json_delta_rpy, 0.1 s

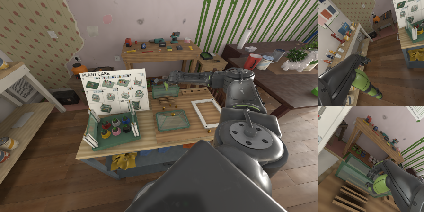R 559 -502 113, 14 -9 -99, 85 -49 17, 13, tips 15 33 124, 24 61 125, 6 61 125, -10 41 66, -21 39 60. L 279 424 345, 0 0 -100, -100 0 0, 96, tips 15 12 123, 21 -106 124, 4 -106 125, -13 -107 122, -28 -104 102. Base. Head -39 48. Camera 83 -50 626, 53 -42 -74, -63 -78 0

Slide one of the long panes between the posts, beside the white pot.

{"right": {"grip": 0.08, "thumb": {"thumb_x": 0.1, "thumb_y": 5.4, "thumb_z": -0.2}, "index": {"index_x": 0.0, "index_y": -4.7, "index_z": 0.1}, "middle": {"middle_x": 0.0, "middle_y": -5.5, "middle_z": -0.3}}}
